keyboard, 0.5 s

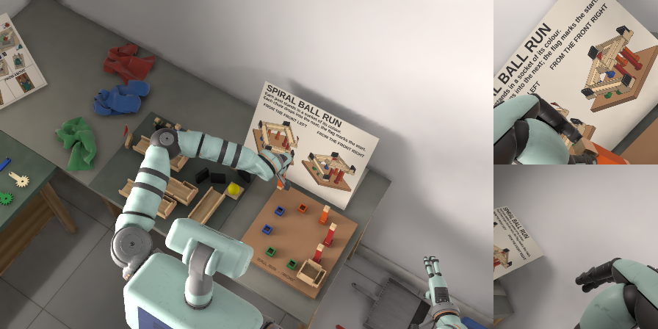R 486 1458 475, 2 82 57, 2 -57 82, 81, tips 13 -10 103, 18 89 104, 3 90 105. L 125 1595 869, 0 100 0, -55 0 -84, 5, tips 13 -26 104, 13 -49 106, 6 -37 53. Base. Camera 2501, 1 87 49, 100 -1 0

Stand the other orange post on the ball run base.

L> d69 f28 s51 q1 x5
